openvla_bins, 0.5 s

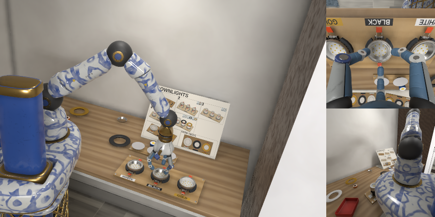R -10 262 1333, -13 88 45, -65 -42 63, 56, tips 0 -36 147, 31 18 147, -32 18 147. Base. Camera 899, 13 -88 -45

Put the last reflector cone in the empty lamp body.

77 77 156 128 128 128 102 128 128 128 128 128 128 129 128 128 128 128 128
